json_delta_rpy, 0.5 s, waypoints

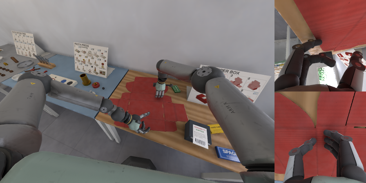R 676 -95 21, 1 0 -100, -99 -13 -1, 21, tips 0 -20 145, 23 18 147, 0 18 147, -23 18 147. L 363 -14 28, 5 -70 -71, 96 -15 22, 60, tips 0 99 130, 23 -4 142, 0 22 97, -23 1 141. Base. Camera 128 13 642, 66 9 -74, 14 -99 0

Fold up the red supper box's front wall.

{"right": {"position": {"x": -4.7, "y": -1.0, "z": -17.9}, "rotation": {"roll": -0.5, "pitch": 0.3, "yaw": 0.3}, "grip": 0.25, "thumb": {"thumb_x": 0.0, "thumb_y": -0.5, "thumb_z": 0.1}, "index": {"index_x": 0.0, "index_y": 5.4, "index_z": 2.0}, "middle": {"middle_x": 0.0, "middle_y": 9.9, "middle_z": 3.1}, "ring": {"ring_x": 0.0, "ring_y": 13.2, "ring_z": 3.8}}, "left": {"position": {"x": 6.0, "y": 3.2, "z": 1.0}, "rotation": {"roll": 9.7, "pitch": -4.9, "yaw": -12.6}, "thumb": {"thumb_x": 0.0, "thumb_y": -0.3, "thumb_z": 0.5}, "index": {"index_x": 0.0, "index_y": 13.0, "index_z": -6.7}, "middle": {"middle_x": 0.0, "middle_y": -0.1, "middle_z": 0.0}, "ring": {"ring_x": 0.0, "ring_y": 0.0, "ring_z": 0.1}}}
